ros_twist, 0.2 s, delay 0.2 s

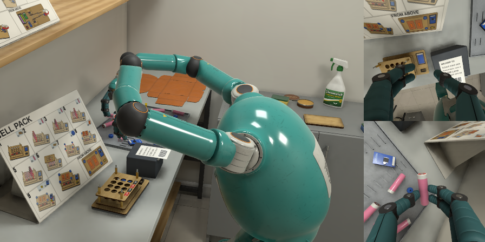R 617 -169 112, 14 56 -82, 64 58 50, 13, tips 0 -16 146, 12 14 146, -12 14 147. L 457 104 178, 3 8 -100, -34 -94 -8, 37, tips 0 28 146, 12 -27 146, -12 -27 146. Base. Camera 28 1426 858, 17 -90 -41, -98 -21 6

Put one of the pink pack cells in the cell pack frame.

right_twist: {linear: {x: -0.124, y: 0.106, z: 0.035}, angular: {x: 1.29, y: 0.69, z: -0.67}}
right_gripper: {position: 0.000}
right_thumb: {thumb_x: 0.000, thumb_y: 0.000, thumb_z: 0.000}
right_index: {index_x: 0.000, index_y: 0.000, index_z: 0.000}
right_middle: {middle_x: 0.000, middle_y: 0.000, middle_z: 0.000}
left_twist: {linear: {x: 0.050, y: -0.183, z: 0.015}, angular: {x: 0.00, y: 0.00, z: 0.00}}
left_gripper: {position: 0.037}
left_thumb: {thumb_x: 0.000, thumb_y: 0.000, thumb_z: 0.000}
left_index: {index_x: 0.000, index_y: 0.000, index_z: 0.000}
left_middle: {middle_x: 0.000, middle_y: 0.000, middle_z: 0.000}
cmd_vel: {linear: {x: 0.000, y: 0.000}, angular: {z: 0.00}}
